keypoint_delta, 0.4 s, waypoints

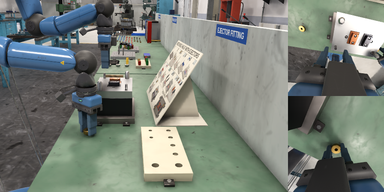R -177 380 801, 0 100 0, 77 0 -64, 30. L -155 217 1094, 0 100 0, 4 0 -100, 48. Base. Camera 398, 1 31 95, 100 -2 0

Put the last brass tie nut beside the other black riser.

R499437493522500481476501519 L501520549517500503485500498 B500500500
